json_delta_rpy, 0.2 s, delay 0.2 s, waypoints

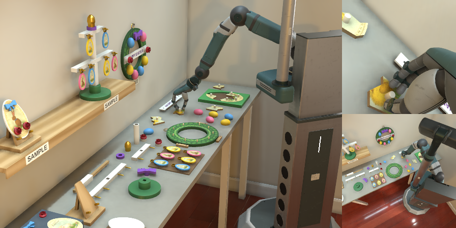R 438 474 34, -1 0 -100, 65 76 0, 18, tips 15 30 125, 24 63 126, 7 63 125. Base. Camera -1917 1357 1046, 87 -31 -39, -33 -94 1

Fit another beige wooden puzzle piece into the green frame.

{"arm": {"position": {"x": 0.1, "y": 0.3, "z": -9.0}, "rotation": {"roll": 0.1, "pitch": -0.5, "yaw": -0.3}, "grip": 0.07, "thumb": {"thumb_x": 0.0, "thumb_y": 6.0, "thumb_z": 0.0}, "index": {"index_x": 0.0, "index_y": -6.0, "index_z": 0.0}, "middle": {"middle_x": 0.0, "middle_y": -5.0, "middle_z": 0.0}}, "base": {"forward": 0.4, "left": 0.0, "turn_left": 0.0}}
